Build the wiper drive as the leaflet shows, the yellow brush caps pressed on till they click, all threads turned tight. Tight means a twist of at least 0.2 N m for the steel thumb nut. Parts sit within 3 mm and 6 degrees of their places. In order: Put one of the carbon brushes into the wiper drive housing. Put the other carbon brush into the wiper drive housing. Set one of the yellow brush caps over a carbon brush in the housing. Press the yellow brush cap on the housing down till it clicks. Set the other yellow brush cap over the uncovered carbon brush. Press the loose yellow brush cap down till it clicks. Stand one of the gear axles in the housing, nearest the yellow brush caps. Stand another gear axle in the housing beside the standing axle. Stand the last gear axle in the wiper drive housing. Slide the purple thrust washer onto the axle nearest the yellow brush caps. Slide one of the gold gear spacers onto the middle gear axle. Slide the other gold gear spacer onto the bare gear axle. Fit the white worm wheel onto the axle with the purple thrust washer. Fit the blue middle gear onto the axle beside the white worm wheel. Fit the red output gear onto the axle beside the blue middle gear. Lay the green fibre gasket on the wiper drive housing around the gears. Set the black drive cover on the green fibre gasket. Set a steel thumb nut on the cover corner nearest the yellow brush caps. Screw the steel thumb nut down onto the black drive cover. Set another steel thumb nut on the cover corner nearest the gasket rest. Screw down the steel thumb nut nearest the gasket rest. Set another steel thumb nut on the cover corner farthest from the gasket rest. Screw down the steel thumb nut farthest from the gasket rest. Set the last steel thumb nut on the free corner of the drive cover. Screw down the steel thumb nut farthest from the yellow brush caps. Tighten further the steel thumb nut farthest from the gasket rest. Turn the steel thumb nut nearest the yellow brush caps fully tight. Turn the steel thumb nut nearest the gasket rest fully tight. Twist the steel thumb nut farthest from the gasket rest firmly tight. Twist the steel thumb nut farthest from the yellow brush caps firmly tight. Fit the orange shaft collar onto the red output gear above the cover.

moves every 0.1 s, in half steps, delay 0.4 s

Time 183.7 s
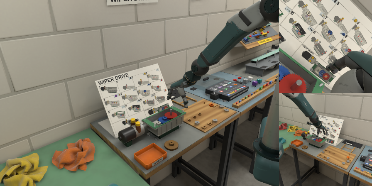C525 R546622486498600499444500583096t515483620i521607624m504612623e603508412

Ri500503498m500499500
Rt500502501i500502499m500498501
Rt500504502i501500500m500496502
Rt500505503i501500500m500496502
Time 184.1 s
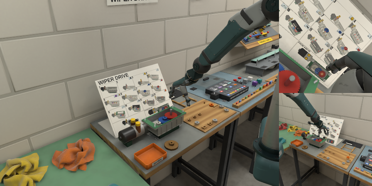C525 R549620488500600499444500583096t515483620i521607624m504612623e604508412

Rm500496502
Rt500502501m500498501
hold
hold
hold
